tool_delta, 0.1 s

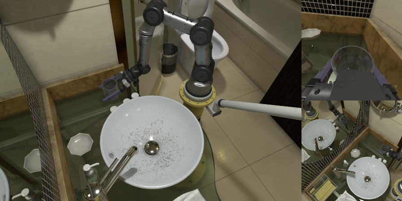R -233 822 692, -83 45 -32, -35 0 94, 80. Camera 1670, 0 79 62, 100 0 0

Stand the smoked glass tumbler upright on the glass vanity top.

R504500487500497500500
